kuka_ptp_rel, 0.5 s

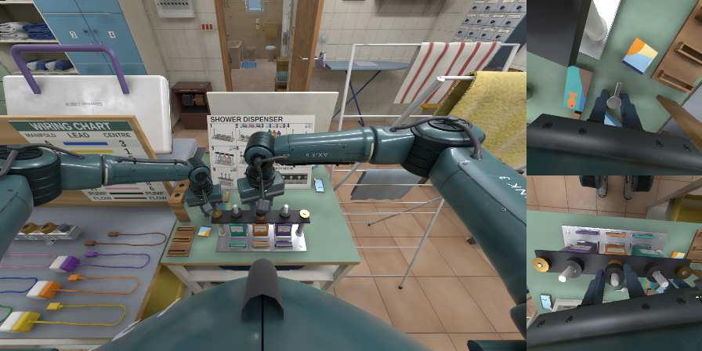R joints 88 15 -98 97 -93 81 66, 411 5 143, 0 1 -100, -29 96 1, 33. L joints 84 34 -115 84 87 -61 -118, 490 194 16, 0 1 -100, -18 98 1, 23. Torso joints 451. Base. Head 0 44. Camera 111 -1 564, 73 0 -69, 0 -100 0

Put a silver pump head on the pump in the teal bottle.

R: PTP_REL {A1 -1.36, A2 0.23, A3 1.52, A4 -0.12, A5 -1.14, A6 1.49, A7 56.73}
R: GRIP(23.7)
L: PTP_REL {A1 0.02, A2 -0.04, A3 -0.02, A4 0.05, A5 -0.04, A6 -0.02, A7 0.10}
L: GRIP(14.3)
